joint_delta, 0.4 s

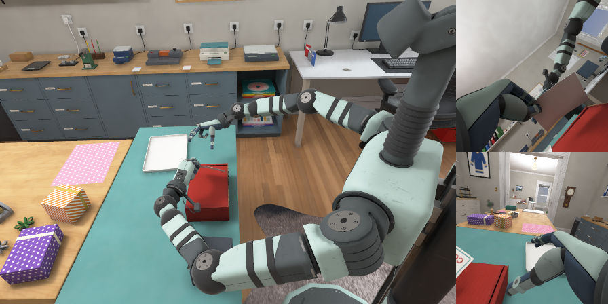R joints 97 16 37 43 -25 -30 -7, 710 -56 144, -6 71 -70, 94 27 20, 81, tips 13 -10 103, 20 89 104, 6 90 105, -8 34 56. L joints 64 38 105 66 -3 -52 -108, 611 75 157, 24 -85 -47, -11 45 -88, 0, tips 12 -36 104, 14 -44 105, 3 -42 105, -10 -39 102. Torso joints 722. Base. Camera 66 605 788, 48 -63 -60, -81 -59 -4

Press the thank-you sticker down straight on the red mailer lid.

R535500482580507552496500t500500500i500500500m500500500r500499500 L498497462468481468459501t500485494i502514494m500506497r500500500 B500500500
